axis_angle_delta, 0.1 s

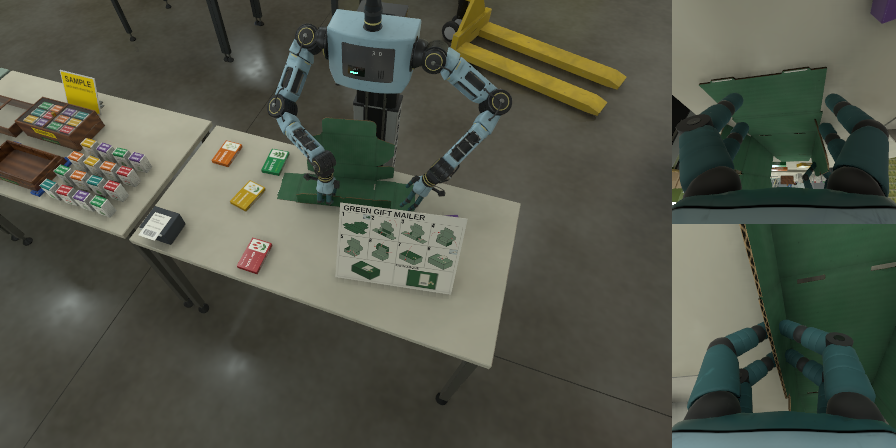R 467 -66 851, 0 1 -100, -100 2 0, 0, tips 19 -11 127, 19 2 124, -19 7 125, -19 -6 126. L 368 247 843, -1 -45 -89, 100 -3 1, 85, tips 19 50 131, 19 -50 131, -19 -50 131, -19 50 131. Base. Camera 1423 316 2190, -52 -20 -83, -29 96 -4

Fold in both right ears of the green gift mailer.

right position: 0.0 -0.1 -0.5; rotation: -0.12 0.14 -0.98 0.9; thumb: 0.0 1.4 -0.6; index: 0.0 -1.4 -0.9; middle: 0.0 -2.2 -1.3; ring: 0.0 1.7 -1.1
left position: -1.1 0.4 0.3; rotation: -0.93 0.35 -0.06 0.8; gripper: 8.5; thumb: 0.0 0.0 0.0; index: 0.0 -0.1 0.0; middle: 0.0 0.0 -0.1; ring: 0.0 0.0 0.0
base: 0.0 0.0 0.0
